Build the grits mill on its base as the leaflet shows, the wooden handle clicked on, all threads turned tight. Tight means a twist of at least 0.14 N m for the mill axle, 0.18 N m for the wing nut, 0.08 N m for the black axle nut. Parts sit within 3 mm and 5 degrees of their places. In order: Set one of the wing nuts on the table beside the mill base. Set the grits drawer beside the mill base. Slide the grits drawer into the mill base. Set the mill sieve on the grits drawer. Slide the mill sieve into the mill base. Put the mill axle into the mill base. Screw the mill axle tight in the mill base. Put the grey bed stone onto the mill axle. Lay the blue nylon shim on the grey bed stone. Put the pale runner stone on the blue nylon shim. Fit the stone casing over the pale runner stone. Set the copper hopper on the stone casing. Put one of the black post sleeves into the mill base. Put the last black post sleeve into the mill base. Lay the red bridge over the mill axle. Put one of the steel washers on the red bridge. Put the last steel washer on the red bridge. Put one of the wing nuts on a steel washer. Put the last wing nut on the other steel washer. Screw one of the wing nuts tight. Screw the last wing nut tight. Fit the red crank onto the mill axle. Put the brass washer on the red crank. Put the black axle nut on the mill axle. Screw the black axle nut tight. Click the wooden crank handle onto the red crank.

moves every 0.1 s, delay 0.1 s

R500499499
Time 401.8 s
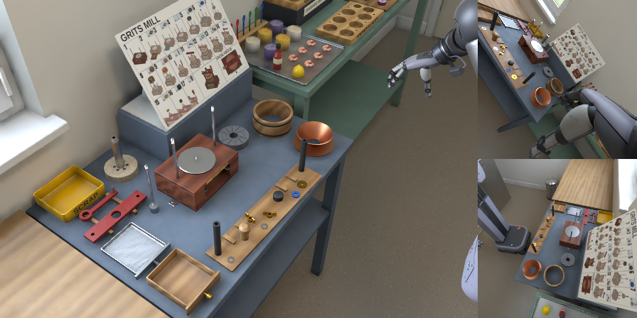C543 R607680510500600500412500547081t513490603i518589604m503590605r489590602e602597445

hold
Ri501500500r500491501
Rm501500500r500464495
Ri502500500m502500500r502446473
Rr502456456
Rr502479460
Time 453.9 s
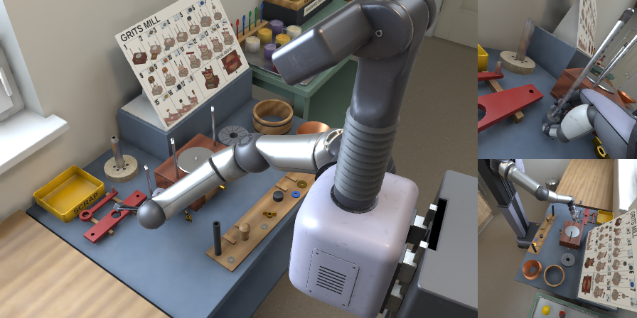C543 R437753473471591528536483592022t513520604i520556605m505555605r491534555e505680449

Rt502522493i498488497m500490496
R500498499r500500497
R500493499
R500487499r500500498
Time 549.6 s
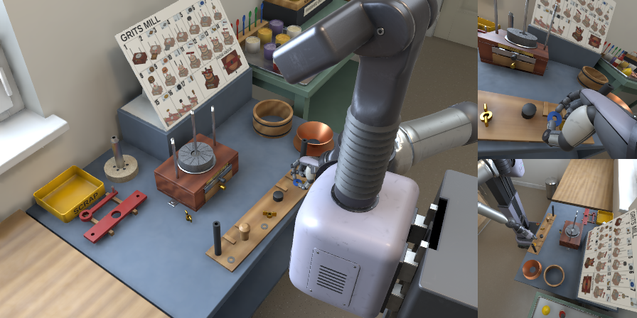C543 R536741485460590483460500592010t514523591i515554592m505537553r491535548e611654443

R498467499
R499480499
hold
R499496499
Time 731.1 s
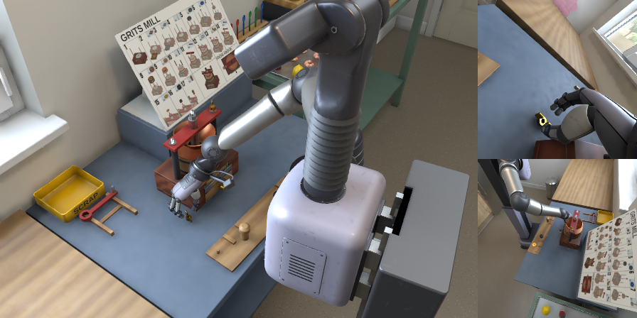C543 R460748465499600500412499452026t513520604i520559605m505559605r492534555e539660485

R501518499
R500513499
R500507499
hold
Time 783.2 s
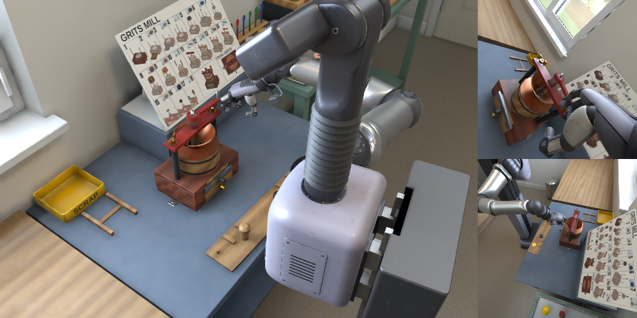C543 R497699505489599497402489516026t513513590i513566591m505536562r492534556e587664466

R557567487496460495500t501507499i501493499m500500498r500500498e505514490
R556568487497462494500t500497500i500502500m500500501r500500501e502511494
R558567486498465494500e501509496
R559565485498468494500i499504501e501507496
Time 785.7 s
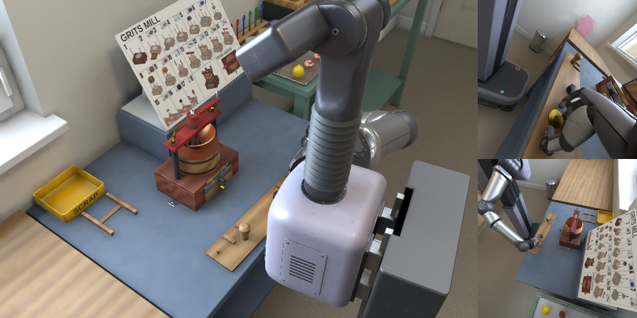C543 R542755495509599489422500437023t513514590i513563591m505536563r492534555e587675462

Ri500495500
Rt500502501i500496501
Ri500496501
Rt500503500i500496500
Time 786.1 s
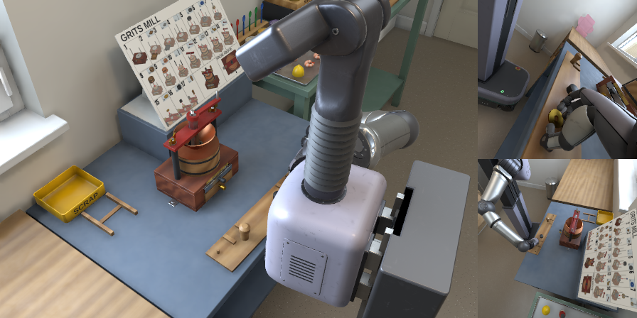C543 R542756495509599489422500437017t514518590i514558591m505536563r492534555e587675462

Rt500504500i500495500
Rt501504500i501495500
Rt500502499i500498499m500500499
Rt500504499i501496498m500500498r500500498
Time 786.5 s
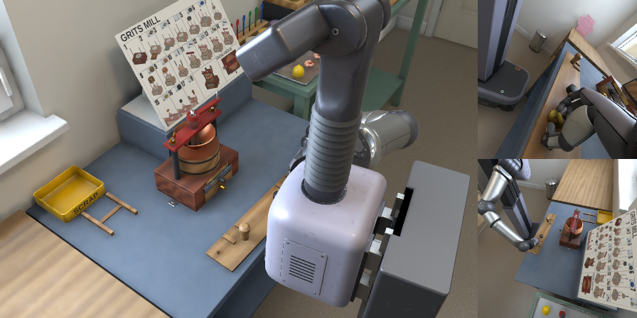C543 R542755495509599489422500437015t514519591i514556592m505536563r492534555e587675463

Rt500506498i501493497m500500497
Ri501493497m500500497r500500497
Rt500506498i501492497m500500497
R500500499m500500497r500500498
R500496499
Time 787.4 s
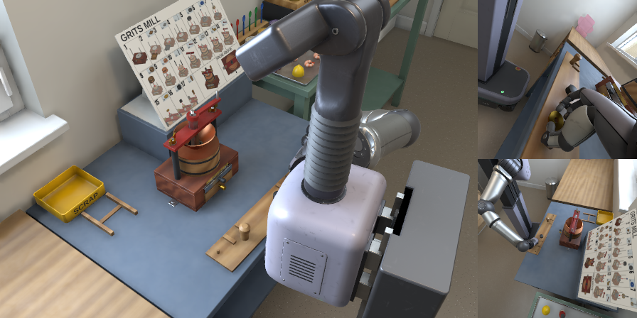C543 R542754495509599489422500437014t514520591i514556592m505537556r492534551e588674462

R499492499
hold
Rm500501499r500501498
hold
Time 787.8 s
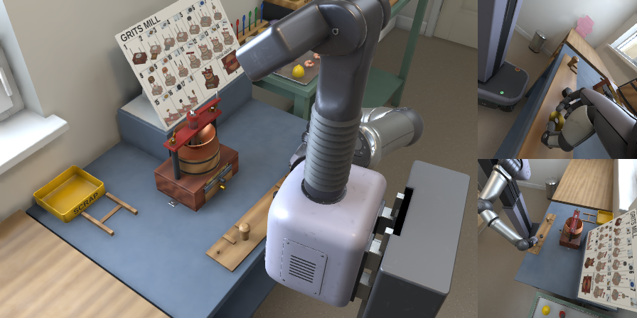C543 R542751495509599489422500437013t515520591i514556592m505537554r492534549e589672462

hold
R497491499
R493482500r499501500
R481470500
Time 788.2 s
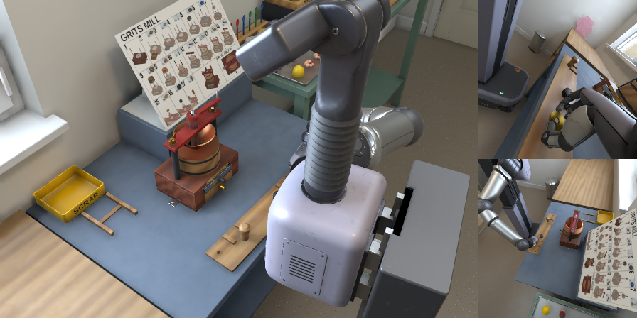C543 R542750495509599489422500437014t515520591i514556592m505538553r492535547e589672462

R467462501e497492506
R452454502501500500500
R441448503
R435444503
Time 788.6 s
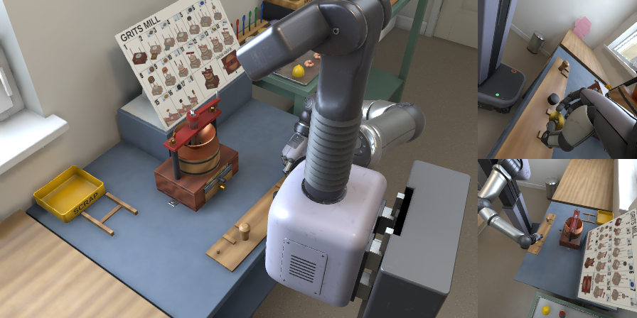C543 R534740495509599489422500437014t515520591i514556592m505538553r491536547e589669463

R433442502
R432441502
R432441501
R432441501501501500500
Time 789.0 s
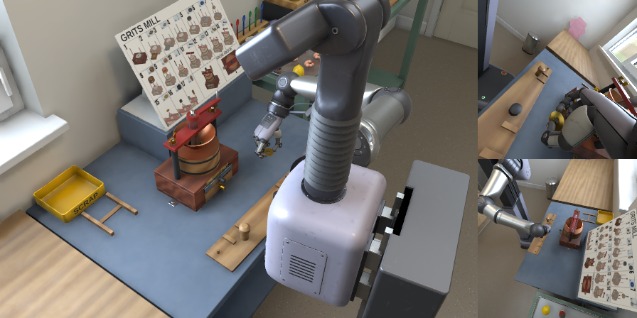C543 R514723496509599490423501437014t515520591i514556592m505538553r491536547e581663471

R432441500501501499500
R432441500
R432443500501500499500
R434450503502500499500
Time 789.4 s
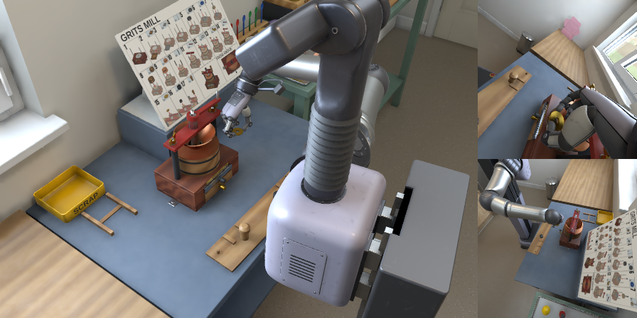C543 R493704497511599490422502437014t515521591i514556592m505538553r491536547e568653480

R438458507
R447470509
R457481509
R471495506
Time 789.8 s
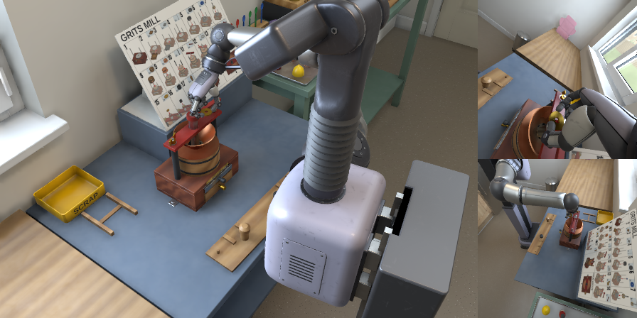C543 R473690499512599492422504437014t515521591i514556592m505538553r491536547e549640484

R483505504
R493508501
R498506500501500500500
R500502499
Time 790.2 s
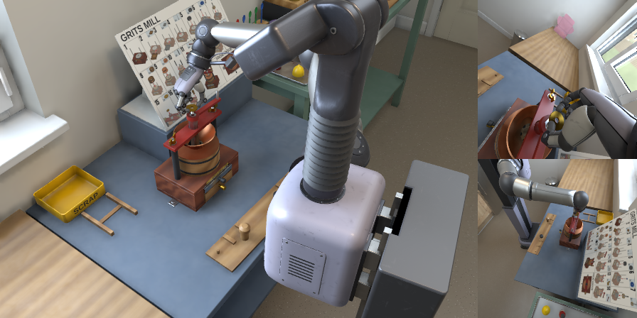C543 R466690501512599492422504437014t515521591i514556592m505538553r491536547e540637484

hold
Rt499505498
hold
hold
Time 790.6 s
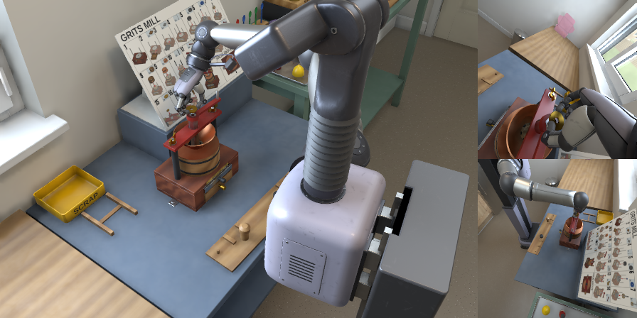C543 R466691501512599493422505437014t515521591i514556592m505538553r491536547e540637484

hold
Rt499504498i501493497
R501499498t499502498i501495498
Rt499501498i501496498m500500501r501500501
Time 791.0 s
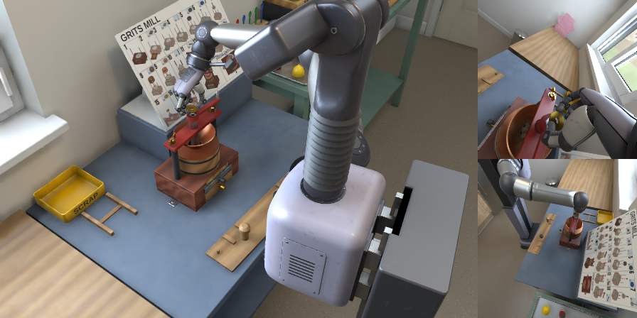C543 R466691501512599493422505437014t514520591i514556592m505538553r491536547e540637484

Rm500500502
Rr500499502
R500499499
hold
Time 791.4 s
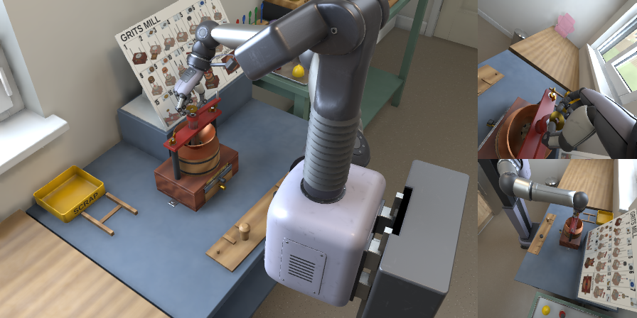C543 R466691501512599493422505437014t513520590i515556592m505538555r491535549e541637484

hold
R501499498
R501500498
R501502498
R500504499
R500506499
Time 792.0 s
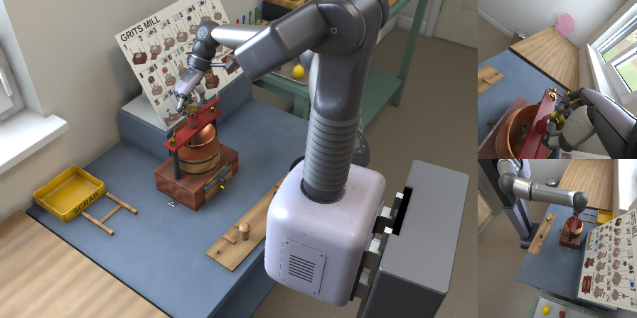C543 R466691501512599493422505437014t513520590i515556592m505538555r491535549e541637484

R500507499
R500508499
R500507499t500501500i500498500
Rt501500500i500499500
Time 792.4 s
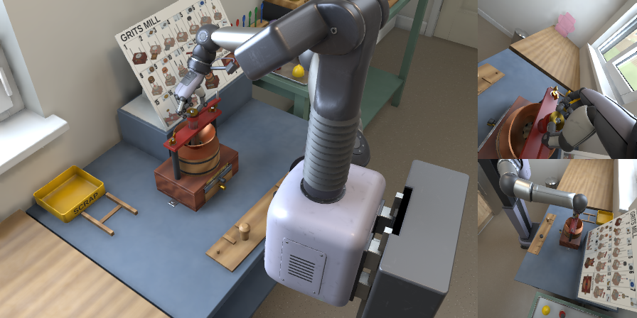C543 R466694501512599493422505437014t513520590i515556592m505538555r491535549e541638485

Rt500498500i500502500
Rt499495500i499507500m500500501r500500501
Rt499497500m500499503r500499502
Rt500498500m500499504r500499504
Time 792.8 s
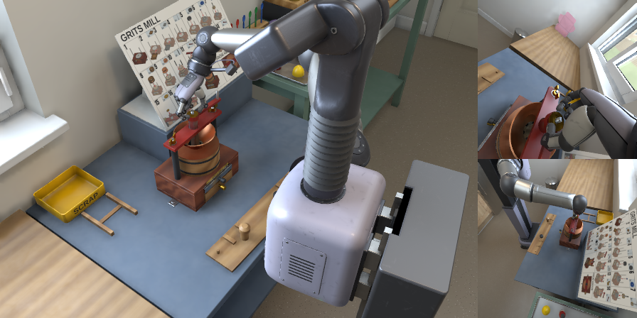C543 R466694501512599493422505437019t513517590i514559592m505538556r491535550e540638485

Rm500500505r500499504
Rm500500504r500500504
Rm500500503
hold
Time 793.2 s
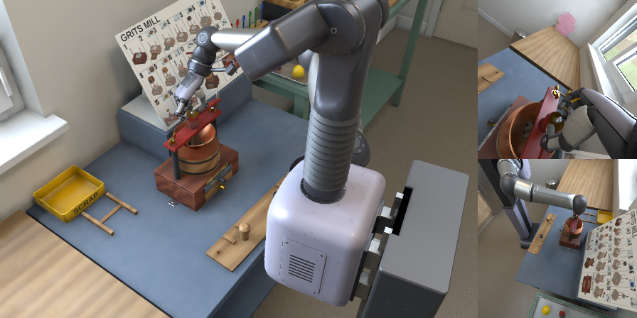C543 R466694501512599493422505437021t513516590i514562592m505537561r491534554e540638485

hold
R500492498
R500485498
R500480498
R501480499
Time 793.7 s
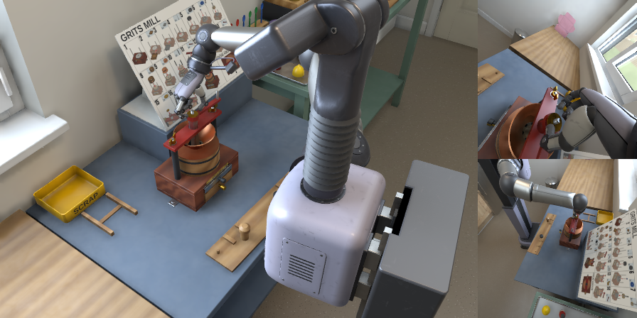C543 R466692501512599493422505437021t513516590i514562592m505537562r491534555e541638485

R501486499
hold
hold
hold
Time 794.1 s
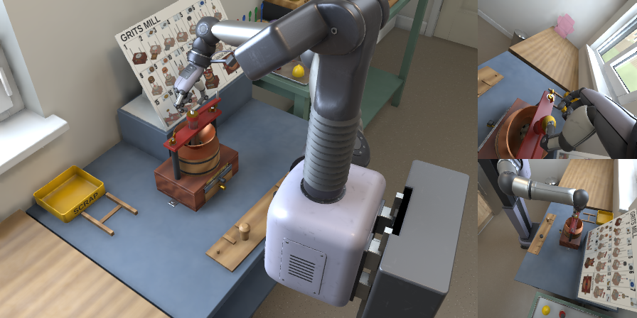C543 R466688501512599493422505437021t513516590i514562592m505537562r491534555e541636484

hold
Rt500500501i500501501m500500501
Rt501496507i500506508m500501510
Rt501487513i501517513m499512530
Rt500478512i503523511m499531540
Rt500478506i506518504m500549532
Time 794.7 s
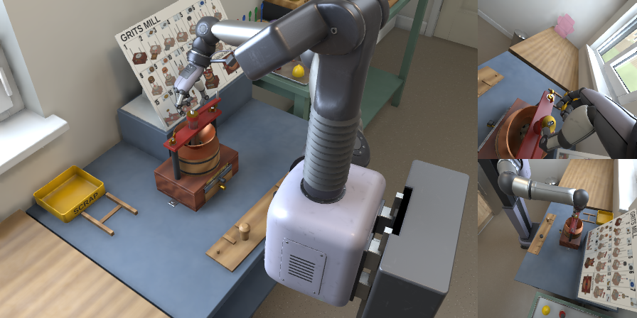C543 R466688501512599493422505437036t514509601i514575603m504540582r491534555e541636484

Rt499486501m501542515
Rt499493499i504503500m501526502
hold
Ri501501500
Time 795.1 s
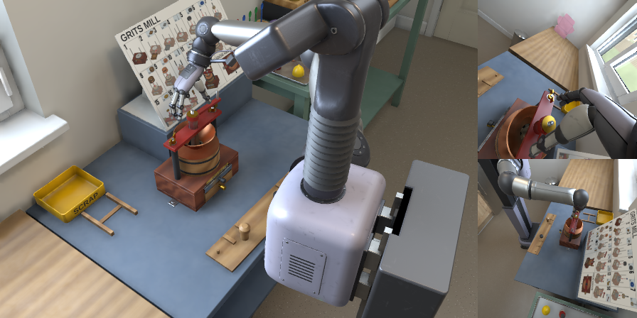C543 R466688501512599493422505437081t513490604i520589604m505587606r491534555e541636484

R502500497500498500500t500509501i500489501m500492500
R506501495500496500500t500516501i500486501m500488500
R514503491500492501500t500515501i500487500m500488500
R521506488501488501500t500511500i500490500m500489500
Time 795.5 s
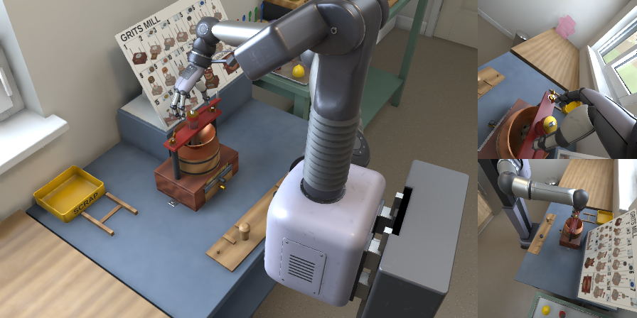C543 R467688500512599493424505436065t513501605i520577606m505580605r491534555e541636484

R530511484501483502500t500501500i500499500m500499500
R537517482501478502500t500507500i500497500m500496500r501500499
R544527481501474502500t500504500i500497500m500497500r501500500
R549538481501470502500i500496500m500495500
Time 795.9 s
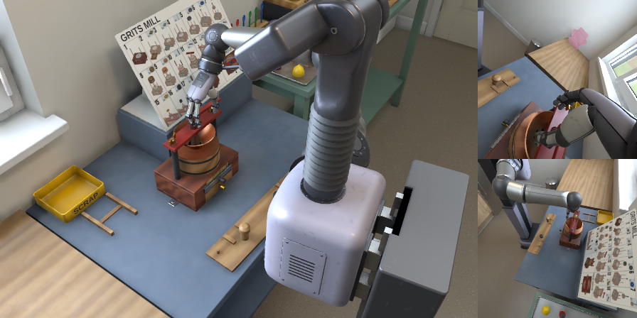C543 R476692496511599496437504423052t513508605i520572605m505574605r492534555e548639484

R553549483500468503500i500497500m500495500r500500501
R554557484500466503500t500503500m500498500
R555561485499465503500t499501500m500498500
R555562484499463503500t500504500i500498500m500498500
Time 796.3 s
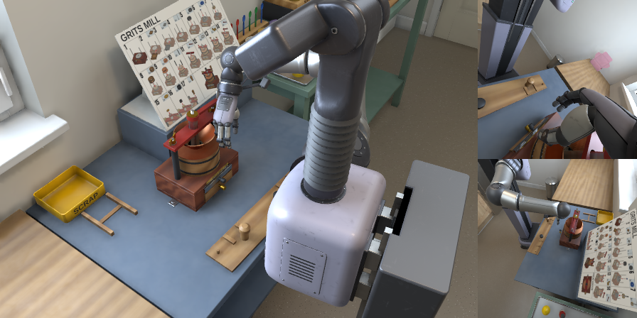C543 R493708491508600500466503406045t513511605i520568605m505569606r492534556e558646483

R555560483499462503500t500499500i500499500m500499500
R554557483499462504500
R550551484499464503500
R545545485498468503500
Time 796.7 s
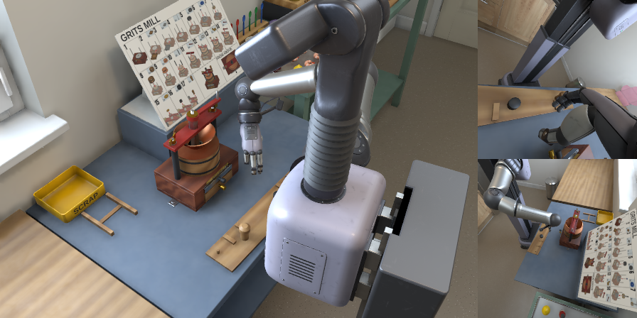C543 R510727486504600501506501400043t513512605i520567605m505568606r492534556e564652482

R537539488498473502500
R530534489498478502500
R521529493499484501500
R513524495500490501500
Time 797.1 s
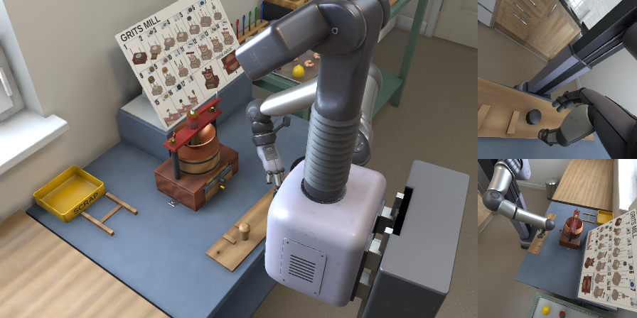C543 R521739482501600500535500406044t513511605i520567605m505568606r492534556e566654481

R507518497
hold
hold
hold
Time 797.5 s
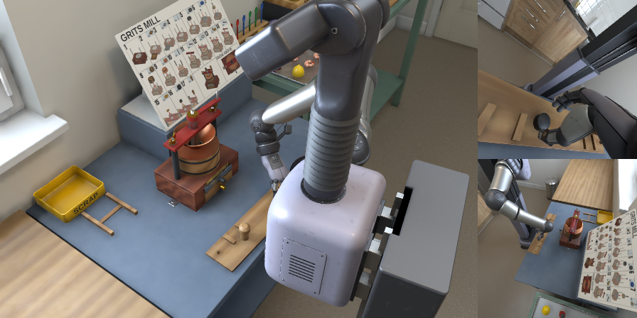C543 R524745482500600500541500409044t513511605i520567605m505568606r492534556e563653482

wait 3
R499500500
R498500500
hold
hold
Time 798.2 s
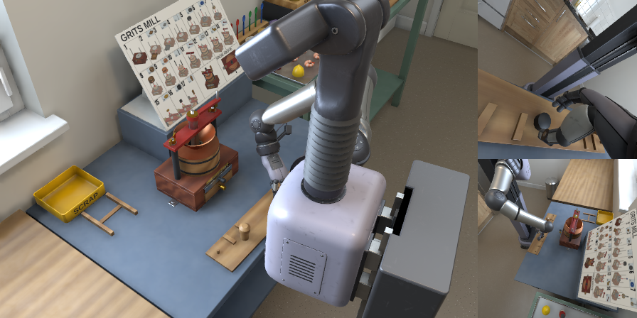C543 R524745482500600500540500409044t513511605i520567605m505568606r492534556e563653482

hold
R500499499
hold
R500500499
R500505499
R500511499
R500515499
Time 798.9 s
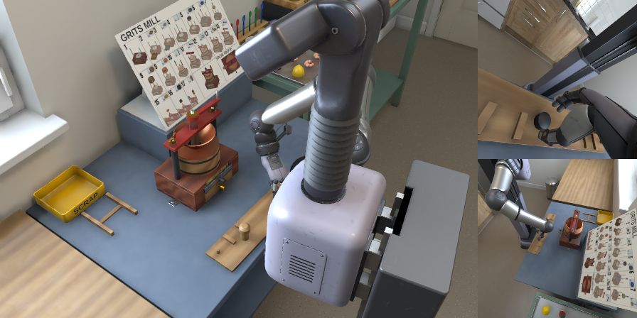C543 R524746482500600500540500409044t513511605i520567605m505568606r492534556e562653482

R499516499
R499512499
hold
hold
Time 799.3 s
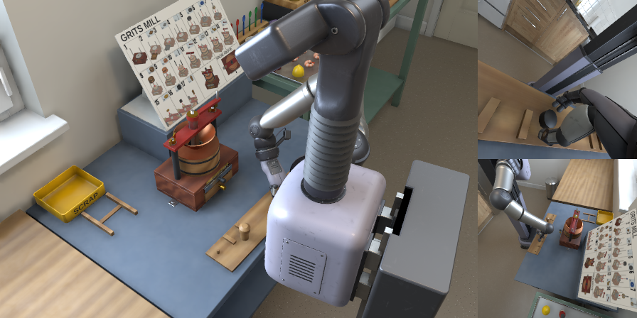C543 R524750482500600500540500409044t513511605i520567605m505568606r492534556e557652484

Rt500504500i500496500m500495500
Rt500505500i500495500
Ri500495500m500495500
Rt500505500i500495500m501494500
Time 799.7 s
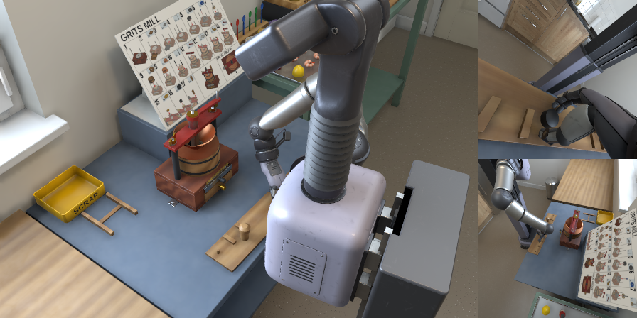C543 R523751482500600500540500408038t513514605i520564606m505564606r492534556e556652484

Rt500504500i500494500m501494500
Rt500504500i500494500m500494500
Rt500505500i500494500m500494500
Rt500505500i500494500m500494500
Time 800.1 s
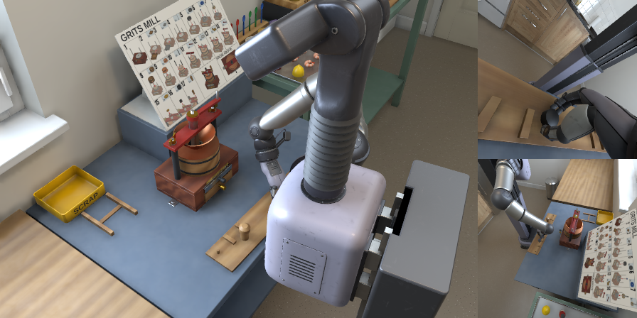C543 R523751482500600500540500408027t513518605i520558606m506558606r492534556e556652484

Rt500501500i500498500m500499500
Rt500507498i499497499m500497498r500500499
Rt501513496i499495498m499495497r500500497
Rt501517496i499493498m499493497
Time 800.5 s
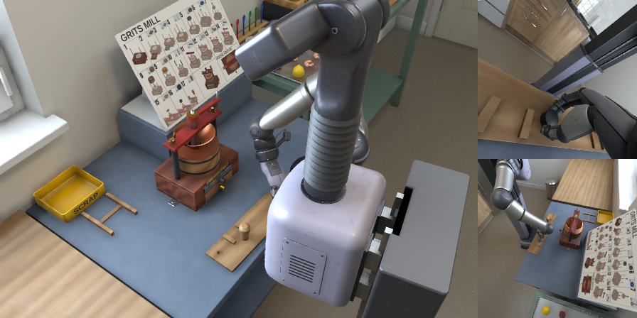C543 R523751482500600500540500408025t513518605i520556606m505555606r492534556e556652484

R500498499t501515496
R500493499i499492498r500500498
R500488499r500500498
R500484499r500500498
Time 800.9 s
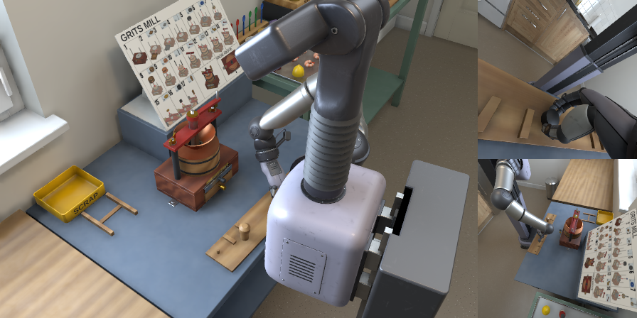C543 R524751482500600500540500409022t513520604i520555606m505555605r492534553e557652484

R500484500
R500488500r500500498
R500493500
hold
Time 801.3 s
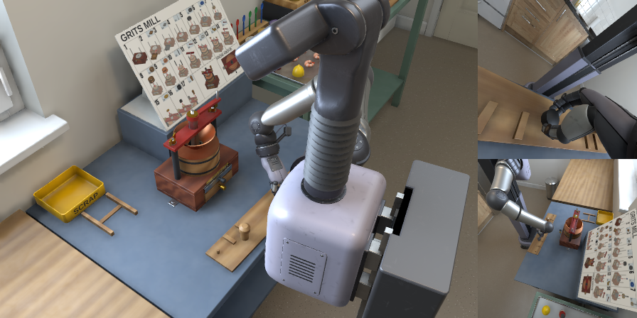C543 R524746482500600500540500409022t513520604i520555606m505555605r492534550e562653482

Rr500501498
hold
hold
R498491499500501500500
R496483500500503500500r500501499
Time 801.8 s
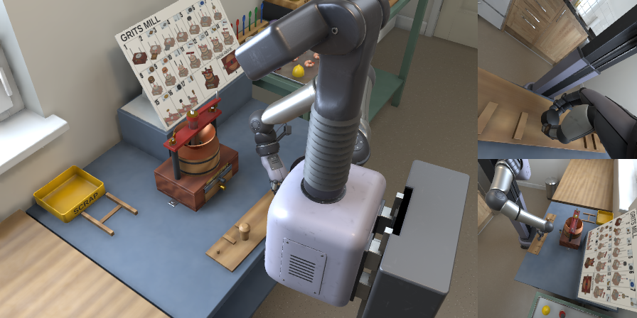C543 R524746482500600500540500409022t513520604i520555606m505555605r492535548e562653482

R490476502500508500500
R485472504500515499500
R476468506500522499500
R469463509500529499500
